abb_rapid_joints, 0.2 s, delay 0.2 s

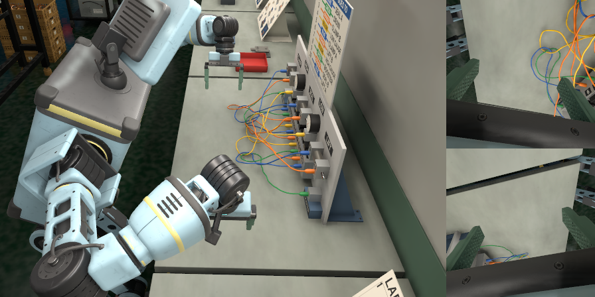R joints 146 76 -101 113 119 -93 -49, 406 -342 240, 0 33 -94, -100 1 0, 110. L joints 117 73 -67 113 116 -98 -45, 410 323 239, -1 -34 -94, 100 -2 -1, 110. Torso joints 417. Base. Camera 391 -944 912, 2 80 -60, 100 0 2
T_ROB_R: MoveAbsJ [146.4,76.4,-100.7,113.0,119.5,-92.7,-49.3], vmax, fine, tool0;
T_ROB_R: g_MoveTo 109.6;
T_ROB_L: MoveAbsJ [116.8,73.1,-67.0,113.4,115.7,-98.4,-44.5], vmax, fine, tool0;
T_ROB_L: g_MoveTo 109.7;
Set_torso [417.5];
Set_base [0.0,0.0,0.0];

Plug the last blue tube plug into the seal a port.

Stop;
